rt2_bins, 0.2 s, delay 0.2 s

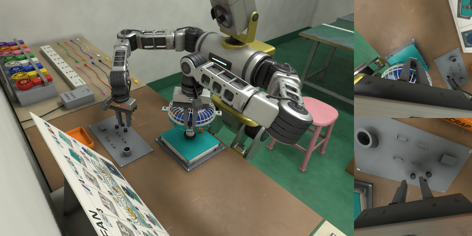R 446 -186 53, 0 0 -100, 51 -86 0, 32. L 347 114 203, 0 0 -100, 72 -70 0, 15. Base. Camera 780 585 718, -49 -61 -62, -79 61 2

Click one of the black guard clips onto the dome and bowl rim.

0 128 128 128 128 128 128 181 128 128 125 128 128 128 255 128 128 128
